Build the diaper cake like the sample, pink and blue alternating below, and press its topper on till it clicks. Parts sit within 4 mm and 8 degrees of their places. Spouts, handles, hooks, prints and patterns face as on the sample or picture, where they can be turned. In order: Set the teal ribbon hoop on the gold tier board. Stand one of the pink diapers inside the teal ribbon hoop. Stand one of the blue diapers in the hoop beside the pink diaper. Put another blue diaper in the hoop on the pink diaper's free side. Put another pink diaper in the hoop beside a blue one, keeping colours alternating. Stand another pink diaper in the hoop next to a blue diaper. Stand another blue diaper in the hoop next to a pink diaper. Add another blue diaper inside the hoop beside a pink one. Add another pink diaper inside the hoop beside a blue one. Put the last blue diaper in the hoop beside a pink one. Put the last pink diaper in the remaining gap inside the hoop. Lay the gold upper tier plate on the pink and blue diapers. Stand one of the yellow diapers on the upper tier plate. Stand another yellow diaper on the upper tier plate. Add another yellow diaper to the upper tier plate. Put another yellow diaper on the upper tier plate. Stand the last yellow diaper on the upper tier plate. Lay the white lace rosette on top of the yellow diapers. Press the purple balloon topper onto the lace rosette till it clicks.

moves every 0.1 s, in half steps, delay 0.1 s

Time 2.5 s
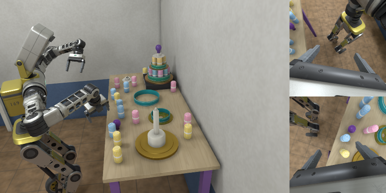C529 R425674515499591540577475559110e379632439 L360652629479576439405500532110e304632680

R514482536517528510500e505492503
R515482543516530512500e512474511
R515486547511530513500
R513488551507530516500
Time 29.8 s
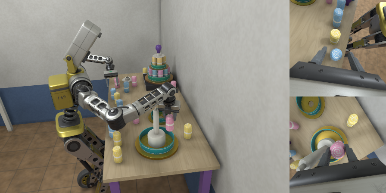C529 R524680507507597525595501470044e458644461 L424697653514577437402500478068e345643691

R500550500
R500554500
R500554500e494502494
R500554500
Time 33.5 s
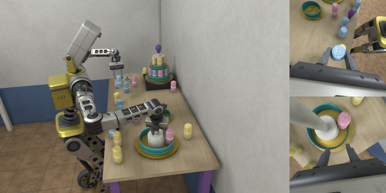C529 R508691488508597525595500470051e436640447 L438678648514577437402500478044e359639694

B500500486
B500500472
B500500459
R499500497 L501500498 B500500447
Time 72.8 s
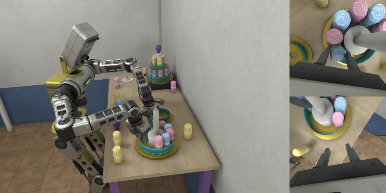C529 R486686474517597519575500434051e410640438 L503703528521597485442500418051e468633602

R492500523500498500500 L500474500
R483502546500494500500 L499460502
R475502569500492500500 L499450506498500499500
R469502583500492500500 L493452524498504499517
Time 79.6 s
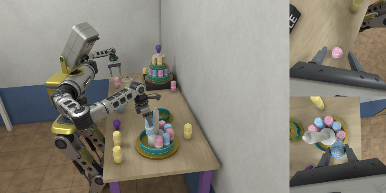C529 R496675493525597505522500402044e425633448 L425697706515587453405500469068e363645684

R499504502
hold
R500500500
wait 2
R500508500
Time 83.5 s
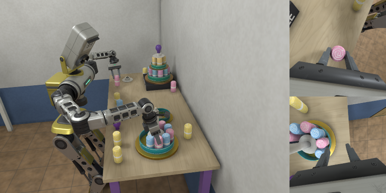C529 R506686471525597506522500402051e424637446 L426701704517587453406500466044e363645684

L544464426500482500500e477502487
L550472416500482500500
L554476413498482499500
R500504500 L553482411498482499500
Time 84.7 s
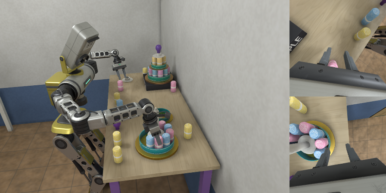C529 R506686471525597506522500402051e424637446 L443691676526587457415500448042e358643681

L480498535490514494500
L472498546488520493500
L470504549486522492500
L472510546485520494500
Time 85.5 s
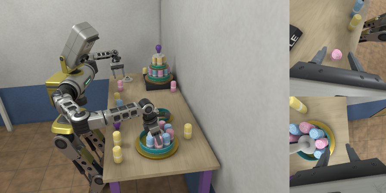C529 R506686471525597506522500402051e424637446 L434695690520576439405500468068e363646684

L500512500
hold
hold
hold
L498510499
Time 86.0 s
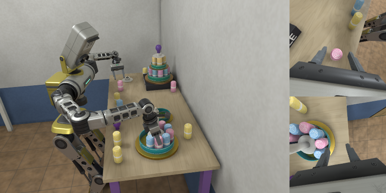C529 R506686471525597506522500402051e424637446 L434697690520576439405500468068e364646684

L498522499e502510501
L499532497e501516498
L501536498
L500532500
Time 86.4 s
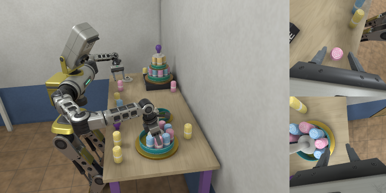C529 R506686471525597506522500402051e424637446 L434701690520577439405500468068e364648684

L500526500
L500518500
L500512500
L500508500
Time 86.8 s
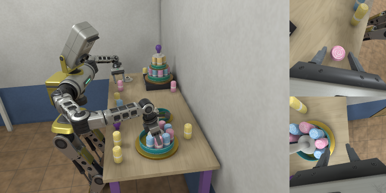C529 R506687471525597506522500402051e424637446 L434707690520577439405500468068e365649684

L500502500
hold
L500500500500502500473
L500500500
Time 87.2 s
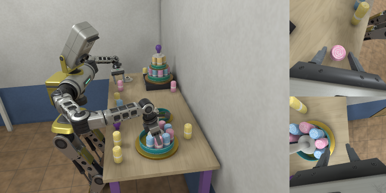C529 R506686471525597506522500402051e424637446 L434708690520577439405500468068e365650684

hold
hold
L500496500
L500482500
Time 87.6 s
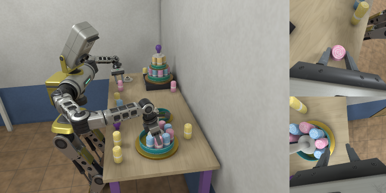C529 R506686471525597506522500402051e424637446 L434708690520577439405500469044e365650684

L501468498500498500500
L509458489500494500500
L521454475500492500500
L540460454500488500500e492496498
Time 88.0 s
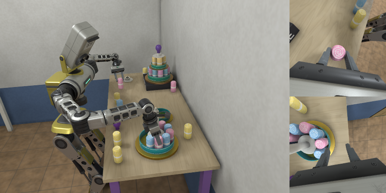C529 R506686471525597506522500402051e424637446 L435700688522577440406500466044e363648684

L557466436500484500500e498502499
L566474425500482500500
L569480422498482499500
L570484420498482499500
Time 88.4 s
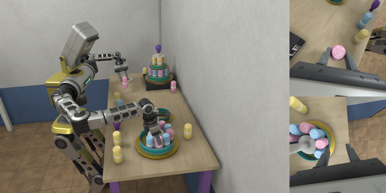C529 R506686471525597506522500402051e424637446 L448694674528577443411500455044e363647684

L570484420500482500500
L569484422500482500500e541494516
L569486422500482500500e547496518
L569484422501482498500e556490518
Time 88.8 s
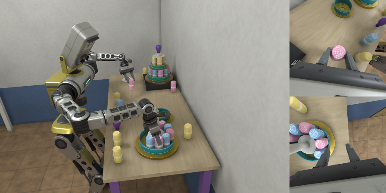C529 R506687471525597506522500402051e424637446 L463690656536577447417500444044e370645687

L568484421498480499500e569488516
L567484418498480499500
L564484419500482500500
L559484416500482500500
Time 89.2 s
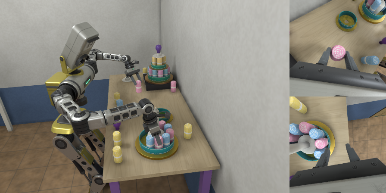C529 R506686471525597506522500402051e424637446 L478687638543577453426500433044e385643690

L554484413500480500500
L547484409498480499500
L542484406498482499500
L535482405500482500500
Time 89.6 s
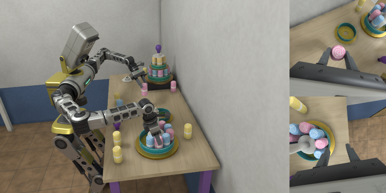C529 R506686471525597506522500402051e424637446 L490683619549577459436500423044e407641690

L528482401500480500500e612490460
L520482399498480499500e609482449
L513484399498480499500e609484438
L508484401500480500500e605488428
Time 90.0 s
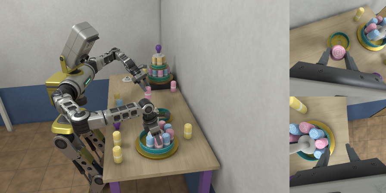C529 R506687471525597506522500402051e424637446 L495680597555577466447500415044e431639682

L502484400499482502500e599484414
L498486398499482502500e592484403
L496484397500482500500e584484389
L494484398498482499500e571484384
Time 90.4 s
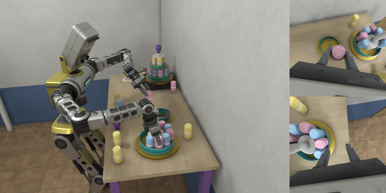C529 R506687471525597506522500402051e424637446 L496676574558577474460500408044e454636663

L494484398498482499500e557482378
L494484398500482500500e545480376
L494486398500484500500e531482373
L494486398500484500500e518484375
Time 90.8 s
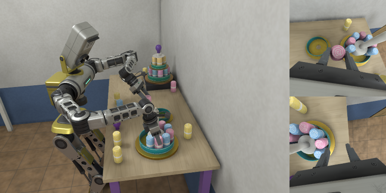C529 R506686471525597506522500402051e424637446 L495673552562577483473500404044e467632636

L494486400500482500500
L494490405498484499500
L494498416498486499500
L497510441500490500500
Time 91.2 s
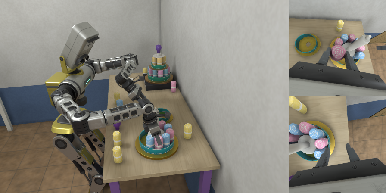C529 R506686471525597506522500402051e424637446 L494670530563577491486500401044e469629609

L496518466500494500500
L499520486
L500520496
L500514500
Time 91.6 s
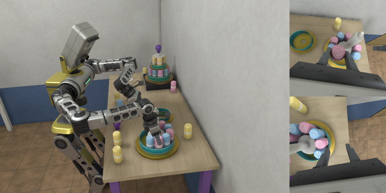C529 R506686471525597506522500402051e424637446 L493674523564577494490500400044e467631598

hold
hold
hold
L502508501
L502518501
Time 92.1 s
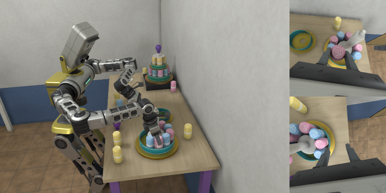C529 R506686471525597506522500402051e424637446 L493675523564577494490500400044e467632599

L500526500501500498500
L500530500
L500540500
L500550500
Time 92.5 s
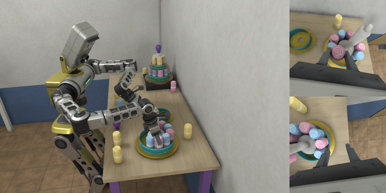C529 R506686471525597506522500402051e424637446 L493682524564576494490500400044e467634598

L500554500
L500554500
L498552499
L499548502
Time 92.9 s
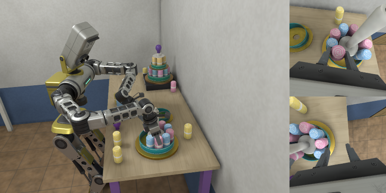C529 R506686471525597506522500402051e424637446 L493694524564576494490500400044e468640598

L500538500
L500526500
L498518499
L500514500
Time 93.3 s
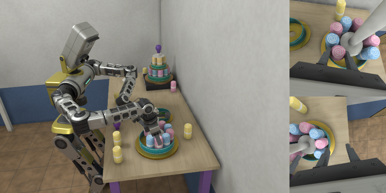C529 R506686471525597506522500402051e424637446 L493701524564576494490500400044e467645597

L500508500
hold
hold
L500500500500500500507
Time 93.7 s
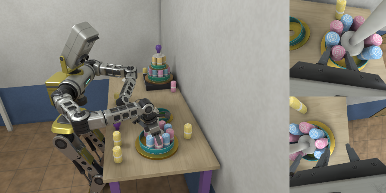C529 R506686471525597506522500402051e424637446 L493703524564576494490500400044e467646597

hold
hold
hold
L500496500
L500482500
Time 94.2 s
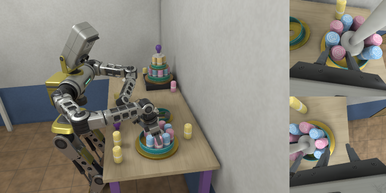C529 R506686471525597506522500402051e424637446 L493703524564576494490500400051e467646597

L499466502
L502454505
R499500502500500500517 L505450512501498498517
R493500517501496498500 L513458535
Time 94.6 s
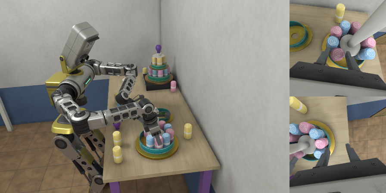C529 R506686471525597506522500402053e424637446 L493694524564576494490500400054e468643598

R485500535500490496500 L525468562e512476564
R474502559500484496500 L532482585499498502500e511476587
R464502576501478494500 L534492598e506486595
R459502589502474492500 L537498601500498500500
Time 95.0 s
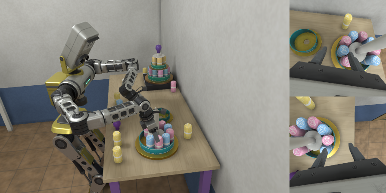C529 R502687481527596509531500405068e422637445 L499689539565576495492500400068e470637611

R455502599505472491500 L537498601
R453504602506470494500 L538502600500498500500
R454502601506470494500 L538502600
R454502601505472491500 L537502601500498500500e471494592
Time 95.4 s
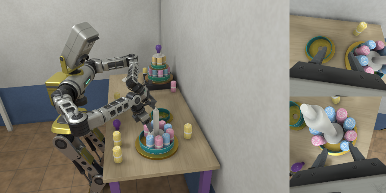C529 R492687502530594518551500414068e421639444 L507688562565576495493500400068e468637633

R453502602507472492500e518496513 L537500601500496500500
R452502601506472494500e525500517 L535500600
R453502600506472494500e532506525 L535502600
R454504601508470493500e532506525 L537502601500498500500
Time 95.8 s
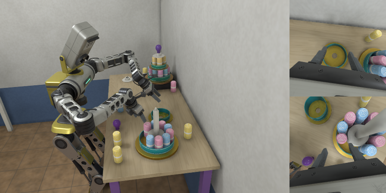C529 R481688525531591528568499427068e426639447 L515688584565576496494500400068e461636652

R453502600508470493500 L538500600500496500500
R453500600507472495500 L538498600
R452502601509472496500 L537500601
R452502601509472496500 L537502601500498500500
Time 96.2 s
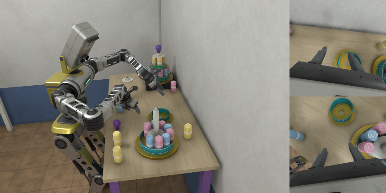C529 R471688547527588539583500444068e434640455 L524689606565576497496500400068e451637667

R450502600509472496500 L538502600
R450502600509470496500e543508566 L538500600500498500500
R450502600509470496500e541506569 L537500601500496500500
R450502600509472496500 L535502600
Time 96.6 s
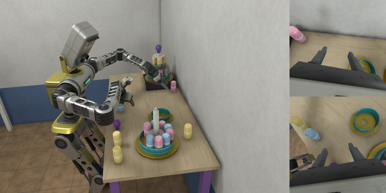C529 R460688569520584550593500464068e444643468 L532689629565576498497500400068e442638675

R450502600508472498500 L535502600e481500512
R451502599510472499500 L538498600501498498500
R452506597510472499500 L537498601
R453508591510474499500 L535502600502498501500
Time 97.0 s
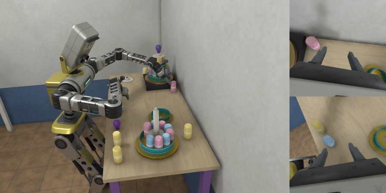C529 R449689592509580559599500484068e452646485 L540689651565576499499500400068e438639678

R457512579510476499500 L536504599
R473522551507484499500 L535508589500498500500
R487526527503490499500 L529512579
R494526510 L519520552
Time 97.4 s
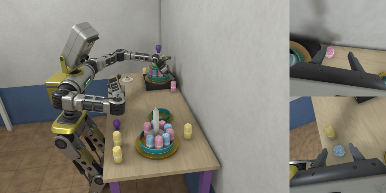C529 R441693606501577564600500499068e454651499 L548690672564576500501499400068e440640677

R499522502 L509526528
R501512498 L504526509
L501522503
L500512500500498500500
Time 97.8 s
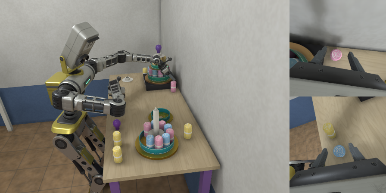C529 R441697607500577564600500501068e454654501 L550696677565576500500500400068e443643674

hold
hold
hold
hold
R500512500
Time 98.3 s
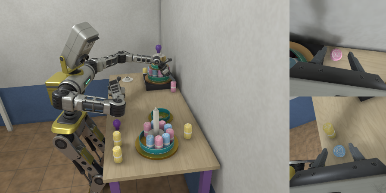C529 R441697607500577564600500501068e454654501 L550697677565576501501500400068e443644674

R500524500e498508499
R500532500502500501500e497514498
R500536500
R500532500
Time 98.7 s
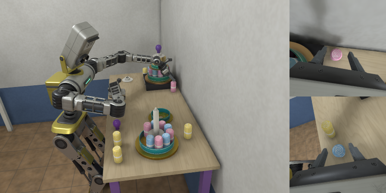C529 R441701607500577564600500501068e453655501 L550697677565576501501500400068e443643674

R500524500
R500520500
R500514500
R500508500
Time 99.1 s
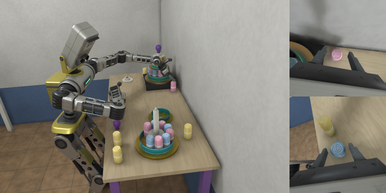C529 R441707607500576565600500501068e453659500 L549697677564576501501500400068e443644674

hold
hold
R500500500500500500474
hold
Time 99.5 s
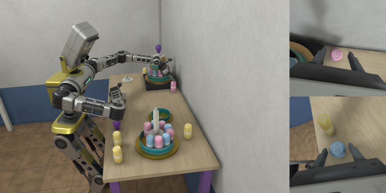C529 R441708607499576565600500501068e452660500 L550697677564576501501500400068e443644674

hold
hold
R500496500
R500484500500500500496
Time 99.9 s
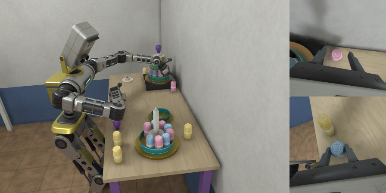C529 R441708607499576565600500501044e452660500 L550697677564576501501500400068e443644674

R501468498
R507456488500504500500
R515450474500510500500
R524452449500514500500
